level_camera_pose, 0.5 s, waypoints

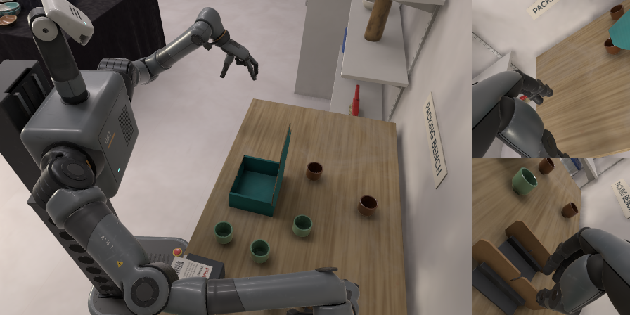R 251 839 287, 24 97 -6, 38 -3 92, 21, tips 17 28 124, 25 65 125, 6 65 125, -13 40 67. L 6 664 1065, 0 100 0, -100 0 4, 96, tips 17 13 122, 29 -106 123, 6 -107 125, -13 -40 67. Base. Camera 941, 0 72 69, 100 0 0
R563710322524597494538497592021t500500500i500500500m500500500r500500500 L501666516500600500400500504096t500500500i500500500m500500500r500500500 B500500500

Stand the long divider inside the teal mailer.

R563721322525597494537496593020r500501500
